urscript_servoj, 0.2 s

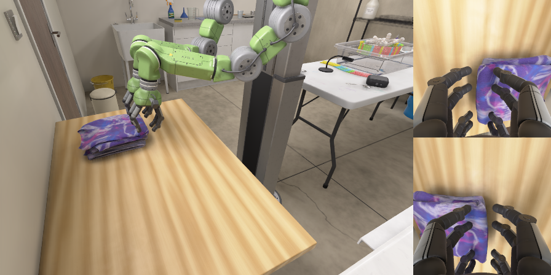R joints -19 -6 25 86 138 115 -21, 493 -77 73, 21 0 -98, -98 -2 -21, 38, tips 18 -27 147, 18 27 147, -18 27 147, -18 -27 147. L joints -24 -13 45 69 30 -109 -120, 491 43 74, 21 1 -98, 98 2 21, 38, tips 18 27 147, 18 -27 147, -18 -27 147, -18 27 146. Torso joints 802. Base. Camera 601 787 518, -36 -74 -57, -90 43 1
servoj([-0.3247, -0.0979, 0.4344, 1.5031, 2.4139, 2.0001, -0.3670]) # right
rq_move(178) # right
set_thumb([0.018, -0.027, 0.147]) # right
set_index([0.018, 0.027, 0.147]) # right
set_middle([-0.018, 0.027, 0.147]) # right
set_ring([-0.018, -0.027, 0.147]) # right
servoj([-0.4120, -0.2241, 0.7828, 1.1972, 0.5197, -1.8994, -2.1026]) # left
rq_move(178) # left
set_thumb([0.018, 0.027, 0.147]) # left
set_index([0.018, -0.027, 0.147]) # left
set_middle([-0.018, -0.027, 0.147]) # left
set_ring([-0.018, 0.027, 0.146]) # left
set_torso([0.802])
set_base([0.000, 0.000, 0.0000])

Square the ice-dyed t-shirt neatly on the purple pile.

servoj([-0.3118, -0.0585, 0.4196, 1.4464, 2.4261, 2.0175, -0.3850]) # right
rq_move(179) # right
servoj([-0.3980, -0.1791, 0.7652, 1.1400, 0.5456, -1.9144, -2.1068]) # left
set_base([0.000, 0.000, -0.0001])
